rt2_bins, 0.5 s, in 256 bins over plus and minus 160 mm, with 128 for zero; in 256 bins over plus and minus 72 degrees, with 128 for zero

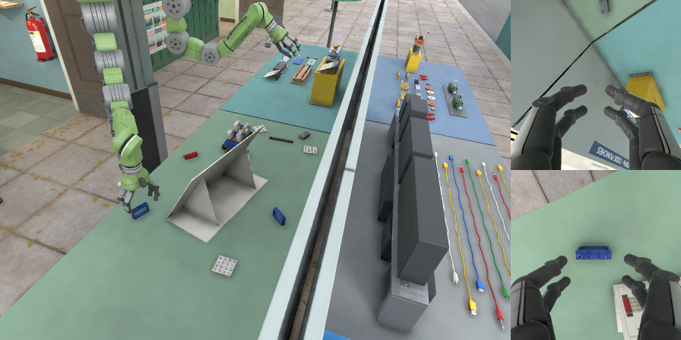R 520 -469 70, -1 0 -100, 8 100 0, 83, tips 18 -50 147, 18 49 147, -18 49 147, -18 -49 147. L 563 496 396, 63 39 -67, -77 43 -47, 26, tips 19 21 146, 18 -21 146, -18 -21 147, -18 21 146. Base. Camera 1310 -932 880, -43 66 -61, 82 58 5

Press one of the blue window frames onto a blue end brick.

0 129 125 104 128 127 125 137 128 139 127 128 113 127 128 114 127 128 143 127 128 128 128 128 128 128 202 128 128 128 128 128 128 128 128 128 128 128 128 128 128 128
